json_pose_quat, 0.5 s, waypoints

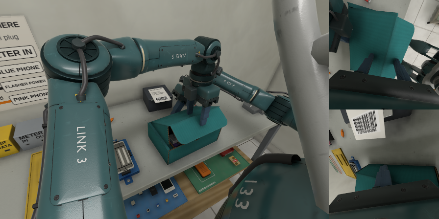R 548 -65 61, -6 53 -85, 11 -84 -53, 0. L 413 -76 155, -7 -1 -100, -99 -14 7, 57. Base. Camera 79 184 499, 72 -31 -62, -37 -93 4
{"right": {"position": [0.548, -0.065, 0.061], "rotation": [0.276, -0.959, -0.062, 0.015], "gripper": 0.000}, "left": {"position": [0.413, -0.076, 0.155], "rotation": [0.029, 0.755, -0.654, -0.024], "gripper": 0.057}, "base": [0.000, 0.000, 0.000]}

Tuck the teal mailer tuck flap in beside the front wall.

{"left": {"position": [0.419, -0.076, 0.141], "rotation": [-0.193, 0.730, -0.634, 0.169], "gripper": 0.041}}
